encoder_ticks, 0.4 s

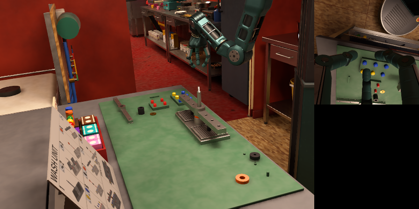R joints 32 13 117 -29 -99 -145, 375 -244 1046, -1 0 -100, -19 98 0, 40, tips 0 -29 152, 23 14 152, -24 14 152. Torso joints 829. Base. Camera 184 1394 1487, 24 -90 -37, -97 -22 -9
2409,2191,3377,1720,924,399,40,0,-29,152,23,14,152,-24,14,152,829,0,0,2048

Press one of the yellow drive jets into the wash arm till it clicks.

2240,2189,3235,1636,952,627,30,0,-24,151,18,10,150,-19,11,151,829,0,0,2048
